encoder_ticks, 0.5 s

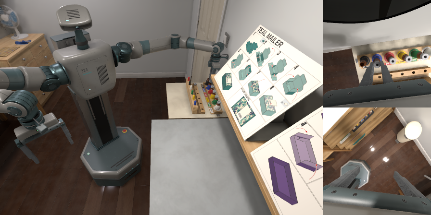R joints -25 120 31 127 -66 76 -132, 436 -372 236, 0 0 -100, 0 -100 0, 128. L joints 64 84 -59 75 86 -94 39, 471 753 106, 0 0 -100, 75 -66 0, 24. Torso joints 648. Base. Camera 1061 -334 856, -55 51 -66, 68 73 0
1768,3418,2403,3492,1299,2916,552,128,2771,3004,1377,2903,3029,983,2489,24,648,0,0,2048

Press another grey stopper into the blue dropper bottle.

1766,3420,2404,3491,1300,2914,552,128,2758,3005,1342,2899,3041,1029,2487,0,648,0,0,2048
